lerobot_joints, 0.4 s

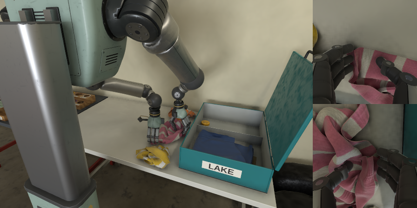R joints 45 17 -56 46 -68 -44 -164, 563 -209 29, -2 -9 -100, -14 -99 9, 45, tips 0 -32 145, 23 31 146, 0 31 147, -23 31 147. L joints 33 -9 -56 48 -61 -63 -58, 428 -101 19, -3 0 -100, 98 20 -3, 42, tips 0 31 145, 23 -29 147, 0 -30 147, -23 -30 147. Torso joints 922. Base. Camera -416 -487 648, 84 37 -41, 40 -92 -1
{"right_j1.pos": 45.3, "right_j2.pos": 17.4, "right_j3.pos": -56.4, "right_j4.pos": 45.9, "right_j5.pos": -68.4, "right_j6.pos": -44.2, "right_j7.pos": -163.6, "right_grip.pos": 36, "right_thumb_x.pos": 0.0, "right_thumb_y.pos": -32.1, "right_thumb_z.pos": 144.6, "right_index_x.pos": 23.0, "right_index_y.pos": 30.6, "right_index_z.pos": 146.5, "right_middle_x.pos": 0.0, "right_middle_y.pos": 30.9, "right_middle_z.pos": 146.8, "right_ring_x.pos": -23.0, "right_ring_y.pos": 30.8, "right_ring_z.pos": 147.0, "left_j1.pos": 33.0, "left_j2.pos": -9.2, "left_j3.pos": -55.8, "left_j4.pos": 48.4, "left_j5.pos": -60.9, "left_j6.pos": -62.8, "left_j7.pos": -57.5, "left_grip.pos": 34, "left_thumb_x.pos": 0.0, "left_thumb_y.pos": 30.5, "left_thumb_z.pos": 145.1, "left_index_x.pos": 23.0, "left_index_y.pos": -29.3, "left_index_z.pos": 146.7, "left_middle_x.pos": 0.0, "left_middle_y.pos": -29.5, "left_middle_z.pos": 147.0, "left_ring_x.pos": -23.0, "left_ring_y.pos": -29.7, "left_ring_z.pos": 146.6, "t1.pos": 922.3, "forward.pos": 0.0, "left.pos": 0.0, "turn_left.pos": 0.0}

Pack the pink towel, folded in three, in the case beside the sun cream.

{"right_j1.pos": 45.8, "right_j2.pos": 17.3, "right_j3.pos": -58.3, "right_j4.pos": 45.2, "right_j5.pos": -67.6, "right_j6.pos": -42.8, "right_j7.pos": -163.3, "right_grip.pos": 36, "right_thumb_x.pos": 0.0, "right_thumb_y.pos": -32.4, "right_thumb_z.pos": 144.6, "right_index_x.pos": 23.0, "right_index_y.pos": 30.8, "right_index_z.pos": 146.4, "right_middle_x.pos": 0.0, "right_middle_y.pos": 31.1, "right_middle_z.pos": 146.8, "right_ring_x.pos": -23.0, "right_ring_y.pos": 31.0, "right_ring_z.pos": 146.9, "left_j1.pos": 33.1, "left_j2.pos": -9.3, "left_j3.pos": -56.3, "left_j4.pos": 47.7, "left_j5.pos": -59.9, "left_j6.pos": -62.2, "left_j7.pos": -58.2, "left_grip.pos": 35, "left_thumb_x.pos": 0.0, "left_thumb_y.pos": 31.7, "left_thumb_z.pos": 145.0, "left_index_x.pos": 23.0, "left_index_y.pos": -29.0, "left_index_z.pos": 146.6, "left_middle_x.pos": 0.0, "left_middle_y.pos": -29.6, "left_middle_z.pos": 147.0, "left_ring_x.pos": -23.0, "left_ring_y.pos": -29.8, "left_ring_z.pos": 146.6, "t1.pos": 921.8, "forward.pos": 0.1, "left.pos": -0.1, "turn_left.pos": 0.0}
